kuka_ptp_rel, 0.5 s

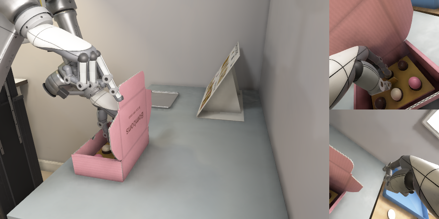R joints 15 21 -9 144 15 -114 27, 495 -270 266, 5 2 -100, 100 1 5, 0, tips 27 85 102, 30 115 134, 6 43 71, -11 41 64. L joints 17 2 -64 105 -18 -96 65, 448 -83 64, -2 0 -100, -100 2 2, 16, tips 16 -35 135, 26 -66 136, 7 -68 136, -11 -44 71. Torso joints 833. Base. Camera 773 -688 431, -25 89 -38, 97 26 -2

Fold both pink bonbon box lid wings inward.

R: PTP_REL {A1 -10.69, A2 -10.83, A3 -6.19, A4 -0.86, A5 -16.71, A6 27.58, A7 -10.16}
R: SET_middle({middle_x 0.3, middle_y 0.1, middle_z -1.3})
L: PTP_REL {A1 -1.11, A2 7.98, A3 -4.05, A4 9.75, A5 -6.14, A6 8.67, A7 -0.86}
L: GRIP(15.2)
L: SET_middle({middle_x -1.1, middle_y 1.5, middle_z -0.2})
